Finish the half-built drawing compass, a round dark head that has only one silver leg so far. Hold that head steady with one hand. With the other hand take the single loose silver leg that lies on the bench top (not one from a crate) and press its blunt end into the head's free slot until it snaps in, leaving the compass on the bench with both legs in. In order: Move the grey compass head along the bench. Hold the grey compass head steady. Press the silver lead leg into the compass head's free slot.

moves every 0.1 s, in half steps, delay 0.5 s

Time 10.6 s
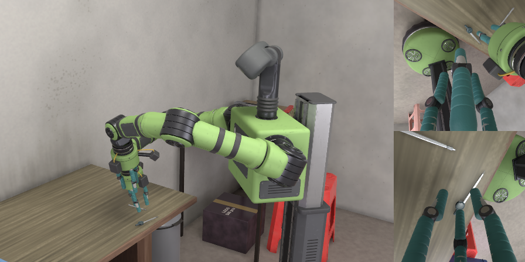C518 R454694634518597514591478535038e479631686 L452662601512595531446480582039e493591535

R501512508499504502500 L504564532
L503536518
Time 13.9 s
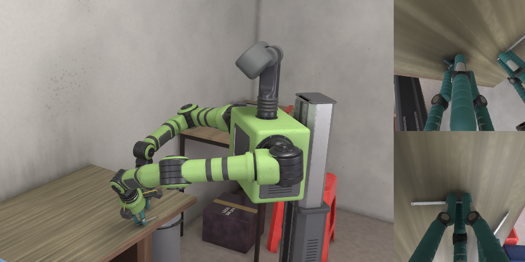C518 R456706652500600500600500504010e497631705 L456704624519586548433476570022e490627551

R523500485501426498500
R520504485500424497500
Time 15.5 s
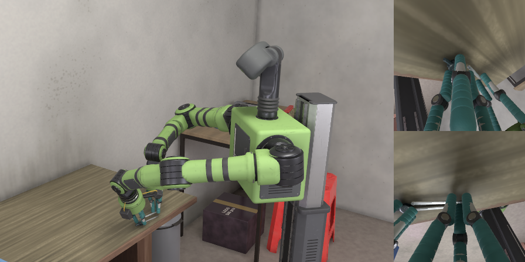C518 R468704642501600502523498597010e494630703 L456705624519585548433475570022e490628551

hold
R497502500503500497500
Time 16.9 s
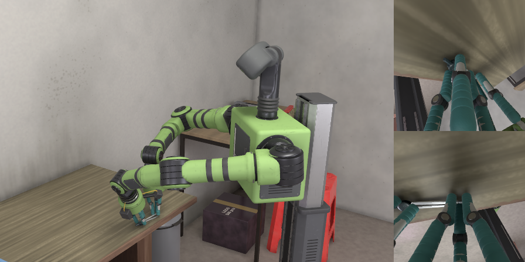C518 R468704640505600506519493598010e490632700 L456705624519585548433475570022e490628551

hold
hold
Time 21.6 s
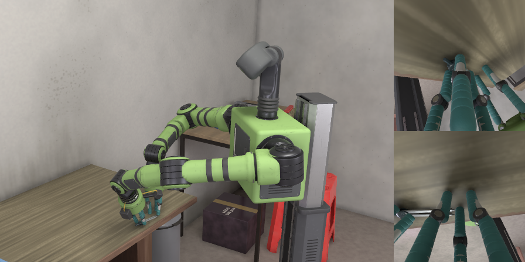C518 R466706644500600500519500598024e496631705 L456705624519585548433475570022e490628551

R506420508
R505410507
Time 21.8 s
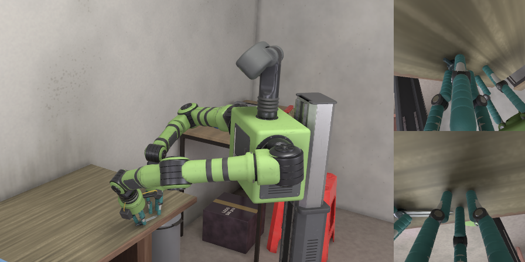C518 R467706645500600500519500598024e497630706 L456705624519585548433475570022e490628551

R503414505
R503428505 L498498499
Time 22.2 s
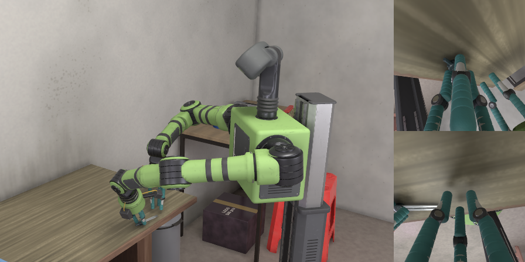C518 R469701647500600500519500598024e500627708 L456705624519586548433476570023e490628551

R502480501 L489444475
R502492501 L485420464
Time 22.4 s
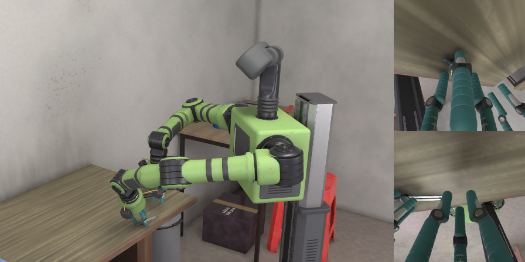C518 R470693648500600500519500598024e501625710 L456704624519585548433476570037e490627550

R500498500 L485406462
L485406464
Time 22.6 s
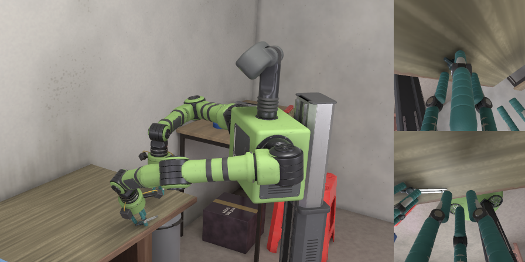C518 R470686648499600500519500598024e502623710 L456704624519585548433476570037e490627550

L489424473
L491444482498500499500
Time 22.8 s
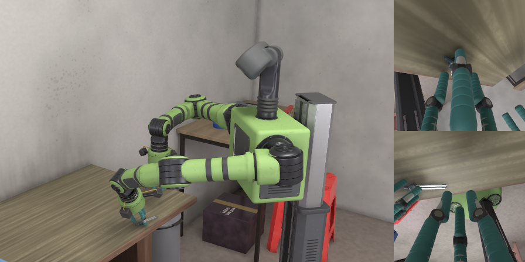C518 R470682649500600500519500598024e502622711 L456703623519585548433476570038e490626549

L498470490
hold
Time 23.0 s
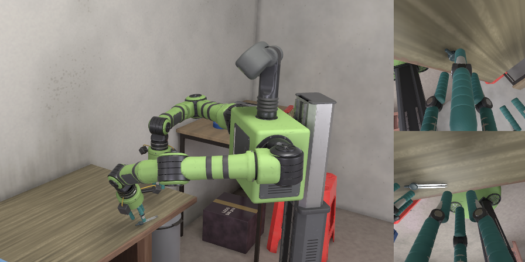C518 R470681649500600500519500598024e503621711 L454697620519586548433476570038e489622546

hold
hold
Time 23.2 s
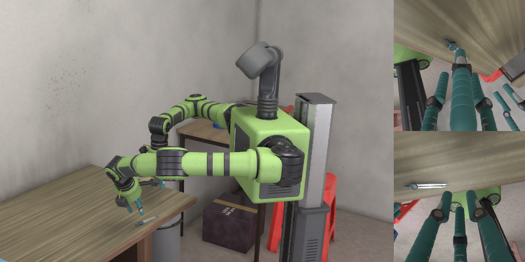C518 R470681649500600500519500598024e503621711 L453688617519586548433475570038e488616542

hold
hold
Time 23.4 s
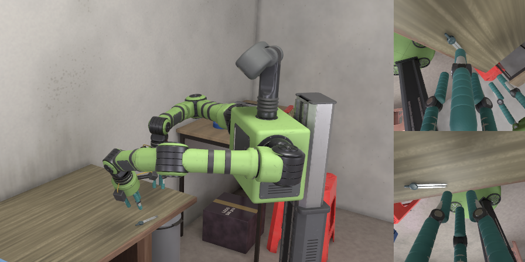C518 R470681649500600500519500598024e503621711 L452683615519586548433476570038e488613540

hold
R500498500
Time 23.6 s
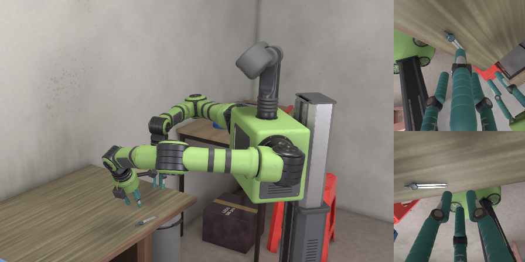C518 R470681649500600500519500598024e503621711 L452681614519586548433476570038e489612540

hold
hold
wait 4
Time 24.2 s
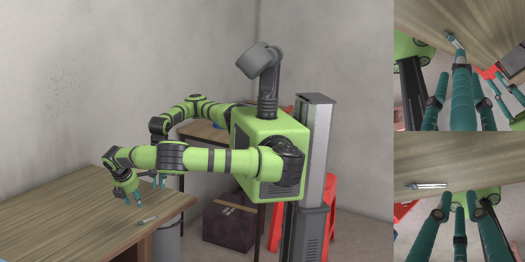C518 R470681649500600500519500598024e503621711 L452681614519586548433476570038e489612540

hold
hold
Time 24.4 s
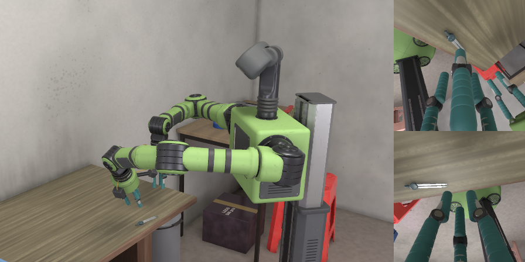C518 R470681649500600500519500598024e502621711 L452681614519586548433476570038e489612540

hold
hold
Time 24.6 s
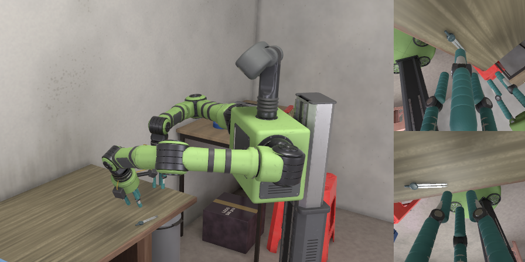C518 R470681649500600500519500598024e503621711 L452681614519586548433476570038e489612540

hold
hold
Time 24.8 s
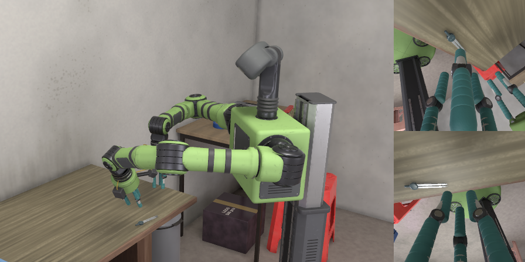C518 R470681649500600500519500598024e503621711 L452681614519586548433476570038e489612540

hold
hold
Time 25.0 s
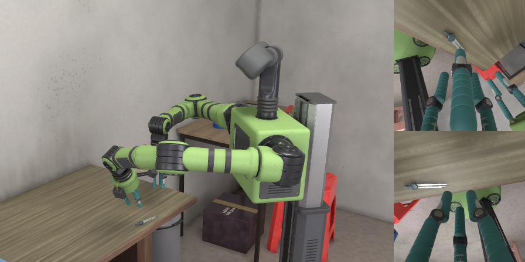C518 R470681649500600500519500598024e503621711 L452681614519586548433476570038e489612540

done
